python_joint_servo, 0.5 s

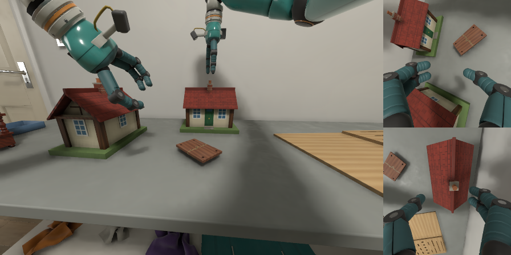R joints 86 96 -36 79 92 -111 57, 492 -524 249, 3 -5 -100, 66 -75 5, 86, tips 0 -52 146, 12 50 147, -12 51 147. L joints 108 30 -64 94 -92 55 -144, 460 -210 165, 0 -70 -71, -64 55 -54, 59, tips 0 39 137, 12 -38 138, -12 -38 138. Torso joints 378. Base. Head -46 18. Camera 160 -67 184, 66 -68 -31, -72 -70 0
right.servo_j([1.508, 1.671, -0.624, 1.381, 1.613, -1.931, 0.999])
right.gripper.move(0.086)
right.move_thumb(0.000, -0.052, 0.146)
right.move_index(0.012, 0.050, 0.147)
right.move_middle(-0.012, 0.051, 0.147)
left.servo_j([1.891, 0.526, -1.123, 1.647, -1.612, 0.952, -2.521])
left.gripper.move(0.059)
left.move_thumb(0.000, 0.039, 0.137)
left.move_index(0.012, -0.038, 0.138)
left.move_middle(-0.012, -0.038, 0.138)
torso.move(0.378)
base.move(0.000, 0.000, 0.000)
head.move(-0.799, 0.314)

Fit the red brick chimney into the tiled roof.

right.servo_j([1.357, 1.977, -0.573, 1.803, 1.927, -1.785, 1.223])
right.gripper.move(0.126)
right.move_thumb(0.000, -0.075, 0.146)
right.move_index(0.012, 0.074, 0.146)
right.move_middle(-0.012, 0.074, 0.146)
left.servo_j([1.891, 0.524, -1.124, 1.645, -1.611, 0.952, -2.522])
left.move_thumb(0.000, 0.038, 0.137)
left.move_index(0.012, -0.038, 0.139)
left.move_middle(-0.012, -0.037, 0.138)
